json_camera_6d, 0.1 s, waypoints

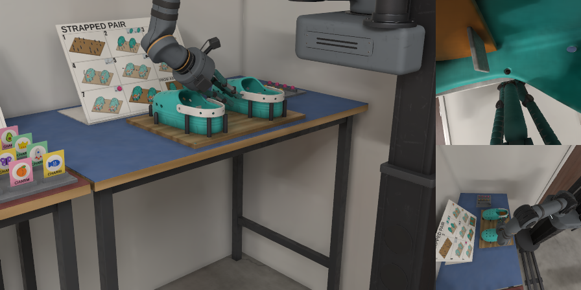R 41 -136 1567, 62 37 69, -78 24 57, 19. Base. Camera 449, 0 -95 -32
{"arm": {"position": [0.041, -0.136, 1.567], "rotation": [-0.044, 0.895, -0.444, -0.784, 0.245, 0.570], "gripper": 0.019}, "base": [0.000, 0.000, 0.000]}

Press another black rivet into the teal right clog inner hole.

{"arm": {"position": [0.041, -0.135, 1.570], "rotation": [-0.048, 0.897, -0.440, -0.787, 0.238, 0.570], "gripper": 0.010}, "base": [0.000, 0.001, 0.000]}
